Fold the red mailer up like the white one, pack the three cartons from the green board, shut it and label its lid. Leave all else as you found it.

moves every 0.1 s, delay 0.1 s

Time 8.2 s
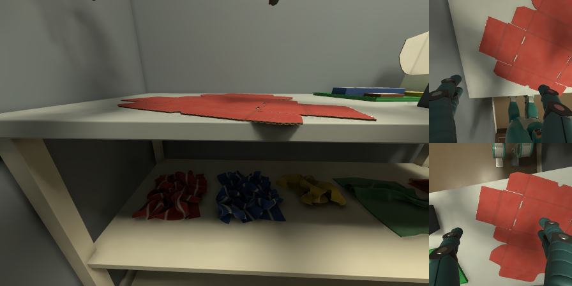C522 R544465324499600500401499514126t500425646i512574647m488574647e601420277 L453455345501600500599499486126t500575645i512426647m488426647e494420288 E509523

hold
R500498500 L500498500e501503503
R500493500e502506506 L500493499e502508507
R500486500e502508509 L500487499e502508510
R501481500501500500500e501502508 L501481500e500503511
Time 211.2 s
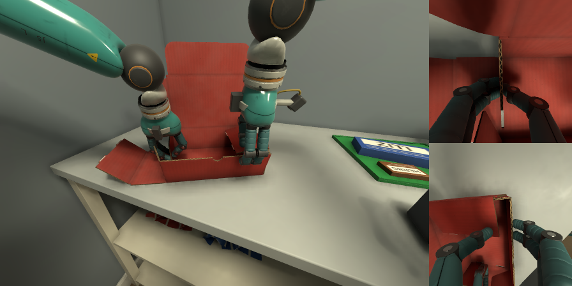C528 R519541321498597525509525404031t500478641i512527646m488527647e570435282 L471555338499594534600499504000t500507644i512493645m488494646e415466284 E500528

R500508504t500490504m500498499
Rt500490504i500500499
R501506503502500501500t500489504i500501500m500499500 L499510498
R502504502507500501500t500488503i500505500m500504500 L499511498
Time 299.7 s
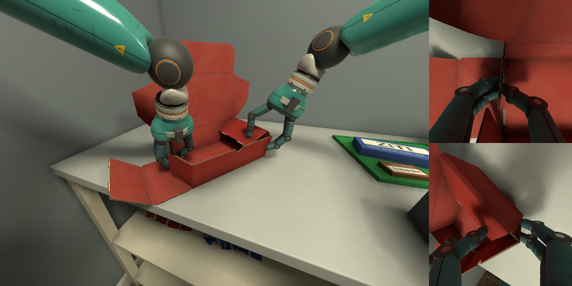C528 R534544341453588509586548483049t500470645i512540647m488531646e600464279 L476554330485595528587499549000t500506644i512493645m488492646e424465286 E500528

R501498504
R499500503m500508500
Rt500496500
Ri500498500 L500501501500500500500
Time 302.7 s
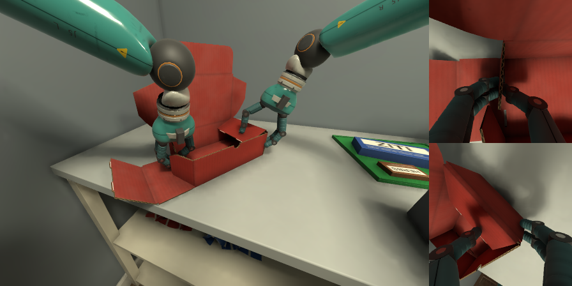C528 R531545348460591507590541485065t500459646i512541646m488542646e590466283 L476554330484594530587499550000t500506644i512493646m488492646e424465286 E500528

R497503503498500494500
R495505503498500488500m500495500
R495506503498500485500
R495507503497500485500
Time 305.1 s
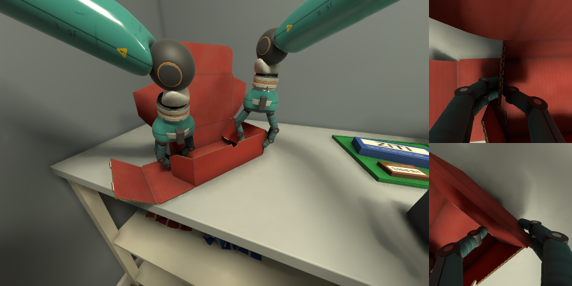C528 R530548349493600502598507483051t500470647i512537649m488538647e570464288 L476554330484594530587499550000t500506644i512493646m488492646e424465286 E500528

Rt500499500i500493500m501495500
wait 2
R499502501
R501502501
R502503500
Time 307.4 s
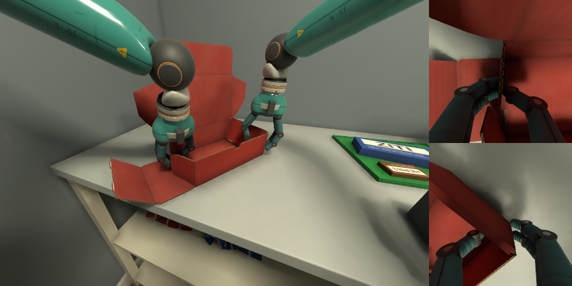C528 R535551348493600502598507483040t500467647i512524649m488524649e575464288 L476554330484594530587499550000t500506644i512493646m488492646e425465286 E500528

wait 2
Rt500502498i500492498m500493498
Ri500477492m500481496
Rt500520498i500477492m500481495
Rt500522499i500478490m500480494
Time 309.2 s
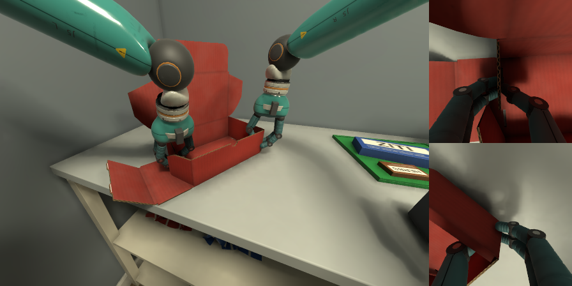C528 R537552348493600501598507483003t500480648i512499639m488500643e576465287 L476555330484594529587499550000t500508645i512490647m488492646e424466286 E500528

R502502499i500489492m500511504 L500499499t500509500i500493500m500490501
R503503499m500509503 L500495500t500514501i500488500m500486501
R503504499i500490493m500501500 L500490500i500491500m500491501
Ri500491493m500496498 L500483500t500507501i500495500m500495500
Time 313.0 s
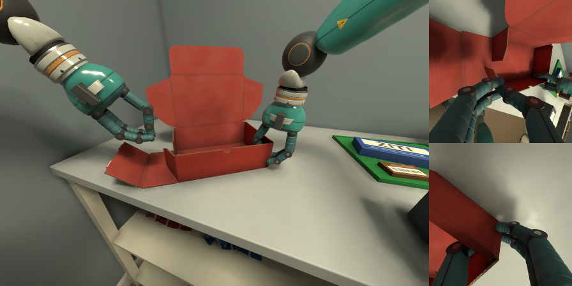C528 R538554331494600505584508446004t500481647i512500638m488505645e585452284 L466531322553581527580442518000t500500643i512498645m488497645e382462260 E500528

Lt500495497i500504498m500504498
Lt500502500i500499500m500499500
Lt500503501i500498501m500498501
L500498501t500502500
hold
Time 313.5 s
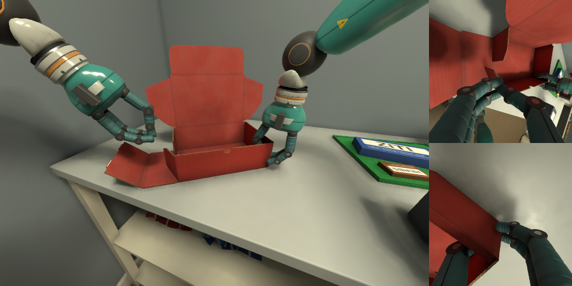C528 R538554331494600505584508446004t500481647i512500638m488504645e585452284 L466531322552581526580442518000t500503644i512496646m488495645e382462260 E500528

L501498501
hold
hold
hold
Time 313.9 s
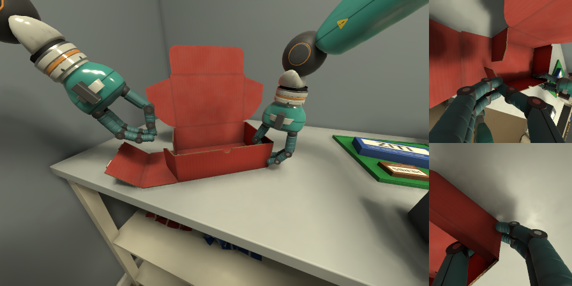C528 R538553331494600505584508446004t500481647i512500638m488504645e585452284 L467530322552581527580442518000t500503643i512496646m488495646e382462260 E500528

L500513499500499500500
L499526498
L499532497500498500500
L501529498500498500500
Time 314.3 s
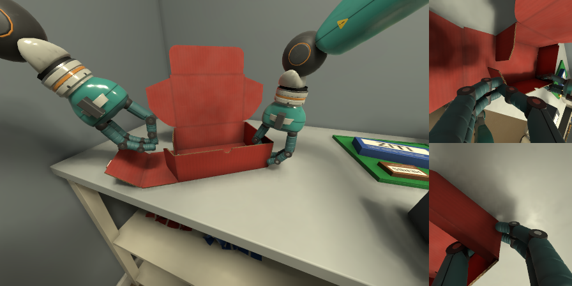C528 R538553331494600505584508446004t500481647i512500638m488504645e585452284 L466539321552581527579442519000t500503643i512496646m488495646e382466261 E500528

L506520502e507508508
L512512508500499500500
L516504513
L518502513m500501500
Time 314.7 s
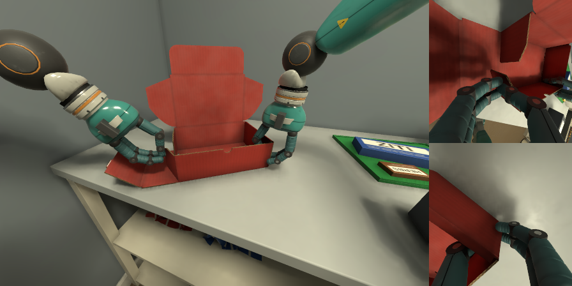C528 R538553331494600505584508446004t500481647i512500638m488504645e585452284 L471545324552581528579442521000t500503643i512496646m488495646e386469265 E500528

L518500512
L517500510
L517499508
L518499506
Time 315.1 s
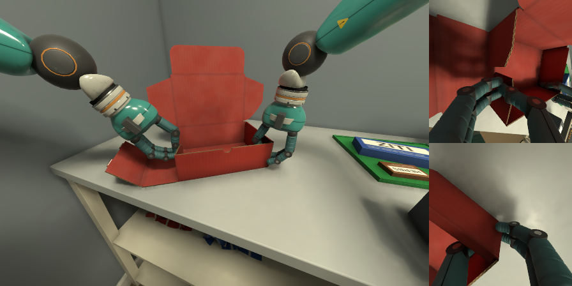C528 R538553331494600505584508446004t500481647i512500638m488504645e585452284 L478545328552581528579442521000t500503643i512496646m488495646e392471271 E500528

L518500503
L518501501
L516501497
L515500494
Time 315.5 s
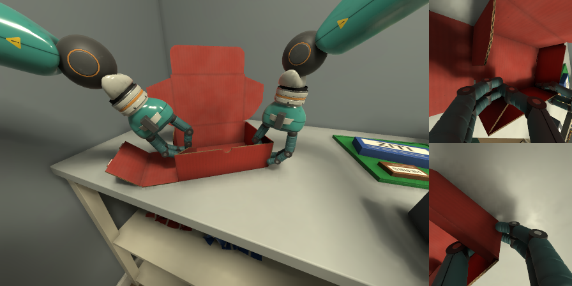C528 R538553331494600505583508446004t500481647i512500638m488504645e585452284 L486545328552581528579442521000t500504643i512496646m488495646e397472274 E500528

L514500493
L514500493e508497505
L509500496
hold
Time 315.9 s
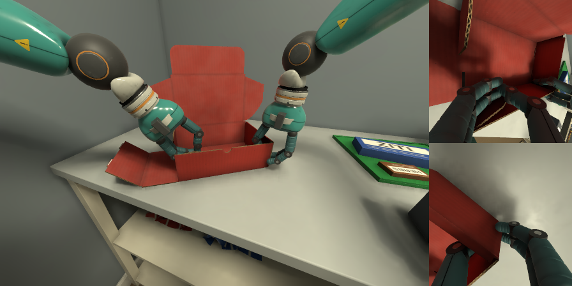C528 R538554331494600505584508446004t500481647i512500638m488504645e585452283 L491545326552581529579442521000t500504643i512496646m488495646e400471276 E500528

hold
L500501500
hold
L501501499
L502501498
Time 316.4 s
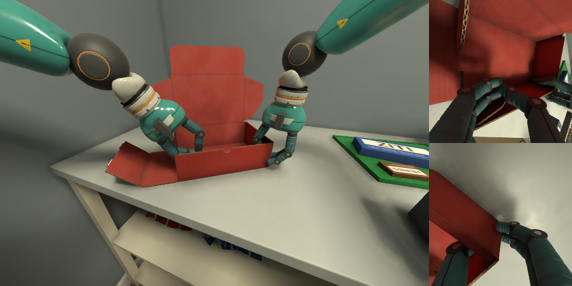C528 R538554331494600505584508446004t500481647i512500638m488504645e585452284 L491545326552581528579442521000t500504643i512496646m488495646e400471276 E500528

L502501498
L502500498500501500500
L502500499
hold
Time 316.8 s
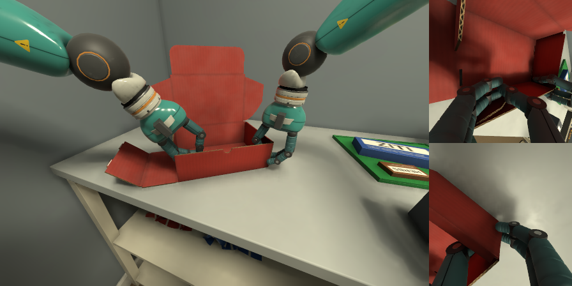C528 R538554331494600505584508446004t500481647i512500638m488504645e585452284 L492545325552581528579442520000t500504643i512496646m488495646e400471276 E500528

hold
hold
L493500505t500503501i500497500m500498500
L485500510t500513502i500487501m500489501
L481500512t500525502i500478501m500480501
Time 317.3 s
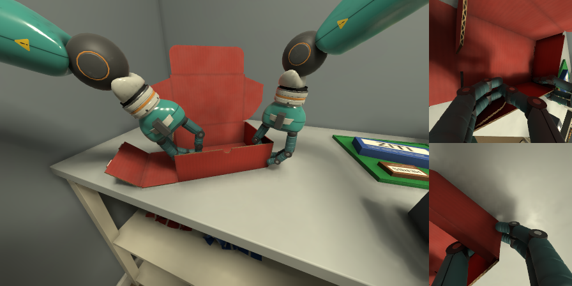C528 R538554331494600505584508446004t500481647i512500638m488504645e585452284 L489545327552581528579442520000t500507644i512493646m488494646e399471275 E500528

L481500512t500526501i500475501m500477501
L481500508t500518500i500482500m500481500
L479500505i500491500m500490500
L479497502
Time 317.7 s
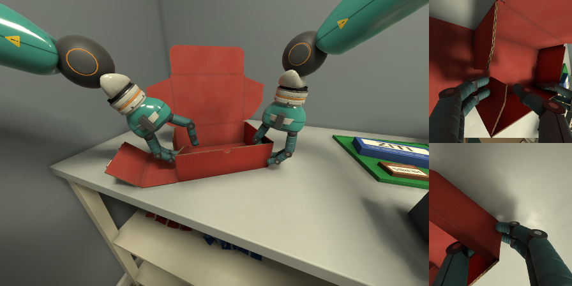C528 R538554331494600505584508446004t500481647i512500638m488504645e585452284 L480545330552581528579442520044t500531645i512470647m488471647e394471272 E500528

L480493500
L484486498t500499500
L487480497
L492473498
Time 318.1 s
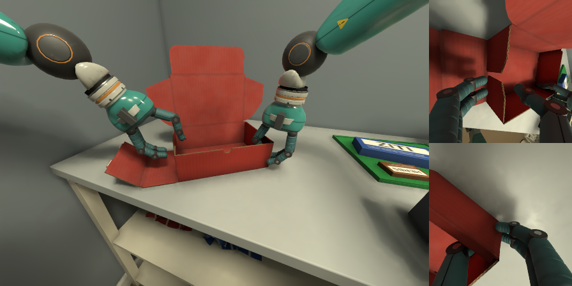C528 R538553331494600505584508446004t500481647i512500638m488504645e585452284 L474541329552581528579442520045t500532645i512470647m488470647e390469269 E500528

L495472499
L499482500
hold
hold
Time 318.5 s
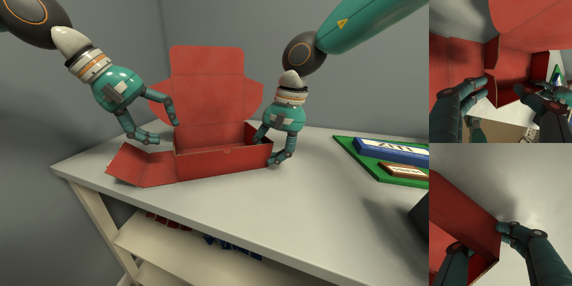C528 R538554331494600505584508446004t500481647i512500638m488504645e585452284 L472531329552581528579442520044t500531645i512470647m488470647e387464266 E500528

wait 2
L500500500
L490502500500499502500e497495497
L472505499500499504500e490493490
L459506498500499506500
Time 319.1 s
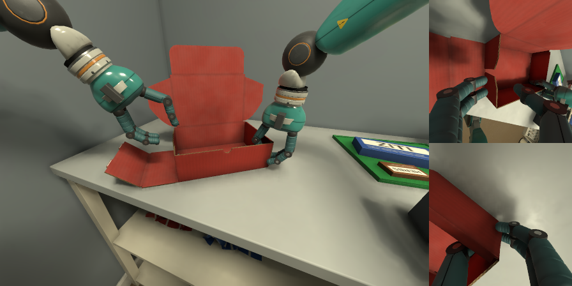C528 R538553331494600505584508446004t500481647i512500638m488504645e585452284 L469532329550582528580444520044t500531645i512470647m488470647e385462264 E500528

L456507497499499507500
L457507496499499506500
L458507495500499505500
L459507493500499504500
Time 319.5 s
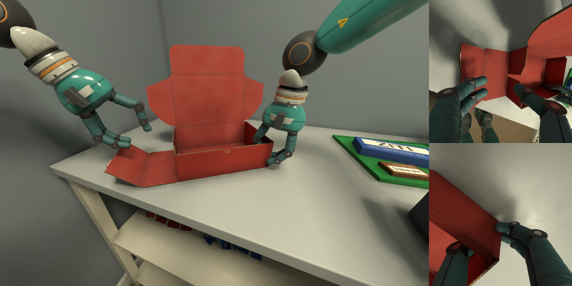C528 R538553331494600505584508446004t500481647i512500638m488504645e585452284 L452534327543586528584451522044t500531645i512470647m488470647e380461258 E500528

L461507492499500503500
L462509491499500502500
L463510491500500502500
L470515493
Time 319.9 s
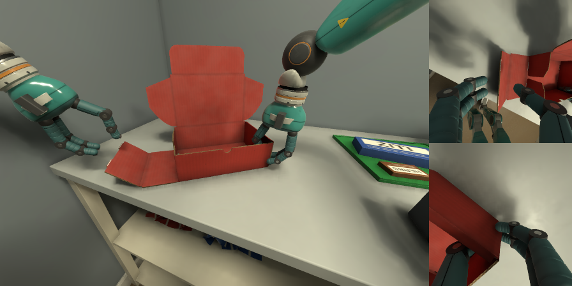C528 R538553331494600505584508446004t500481647i512500638m488504645e585452284 L433538323539588528586455523044t500531645i512470647m488470647e372460247 E500528

L483522496
L494527498499500501500e502508504
L499529499e504510508
L500522501e503509506
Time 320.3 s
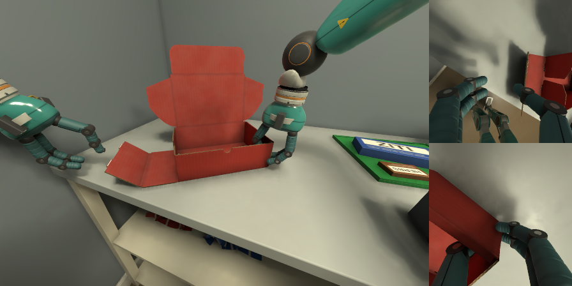C528 R538554331494600505584508446004t500481647i512500638m488505645e585453283 L426548321538588528587456522044t500531645i512470647m488470647e372464247 E500528

L501513500500500500500
hold
hold
hold
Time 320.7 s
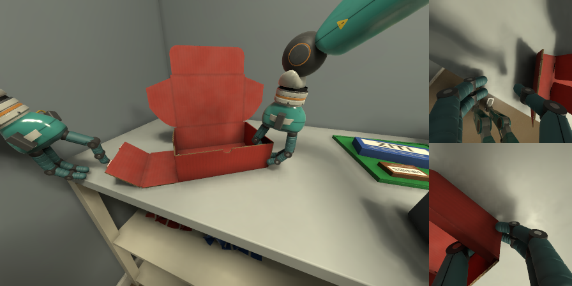C528 R538554331494600505584508446004t500481647i512500638m488505645e585453283 L426552321538588528587456523044t500531645i512470647m488470647e373466248 E500528

L508500502
L516500504
L520498505501500497500
L519495506501500495500
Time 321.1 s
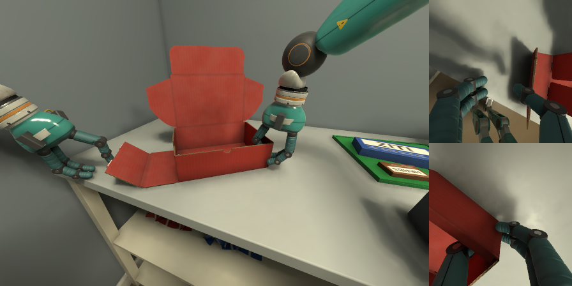C528 R538554331494600505584508446004t500481647i512500638m488505645e585453283 L432552323539588529586454522044t500531645i512470647m488470647e374466250 E500528

L520493506502500492500
L521492506503500489500
L522495505503499488500t500501500
L523497506503499488500
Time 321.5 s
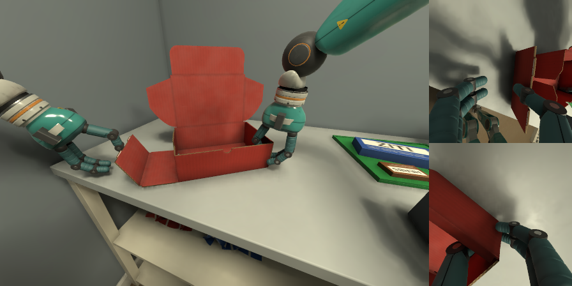C528 R538554331494600505584508446004t500481647i512500638m488505645e585453283 L441549325551580532578442521044t500531645i512470647m488470647e374470250 E500528

L524501506503500488500
L524504506503500488500
L522507506503500488500
L520508505503500489500t500502501
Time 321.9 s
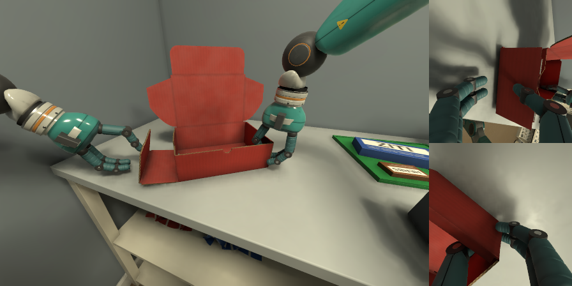C528 R538554331494600505584508446004t500481647i512500638m488505645e585453283 L451549328565568535566427518043t500530645i512470647m488470647e375479251 E500528

L515506504502500492500
L512503503501500495500
L509499503501500496500t500502501
L506496501501500495500
